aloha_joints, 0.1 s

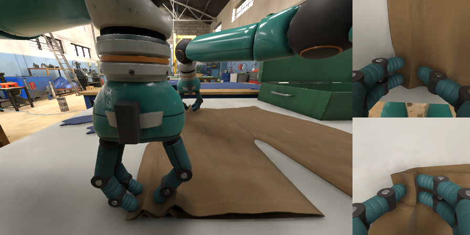R joints 104 25 -61 50 49 -79 136, 734 -63 20, 42 -14 -90, 0 -99 15, 12, tips 0 -15 145, 12 14 146, -12 14 146. L joints 103 42 -77 133 -100 91 24, 310 39 17, 1 2 -100, 1 -100 -2, 16, tips 0 17 145, 12 -17 146, -12 -17 146. Torso joints 367. Base. Head 0 20. Camera 186 0 170, 94 0 -34, 0 -100 0
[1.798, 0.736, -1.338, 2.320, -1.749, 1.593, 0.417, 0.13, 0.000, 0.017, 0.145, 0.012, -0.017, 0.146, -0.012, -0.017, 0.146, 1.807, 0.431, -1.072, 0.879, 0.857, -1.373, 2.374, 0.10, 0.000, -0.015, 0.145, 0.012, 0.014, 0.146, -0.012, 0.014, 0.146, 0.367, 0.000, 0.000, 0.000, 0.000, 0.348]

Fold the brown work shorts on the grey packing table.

[1.797, 0.729, -1.341, 2.315, -1.752, 1.593, 0.418, 0.00, 0.000, -0.006, 0.133, 0.012, 0.002, 0.139, -0.012, 0.002, 0.138, 1.804, 0.435, -1.074, 0.883, 0.854, -1.375, 2.374, 0.00, 0.000, 0.010, 0.131, 0.012, -0.004, 0.137, -0.012, -0.004, 0.137, 0.367, 0.000, 0.000, 0.000, 0.002, 0.349]
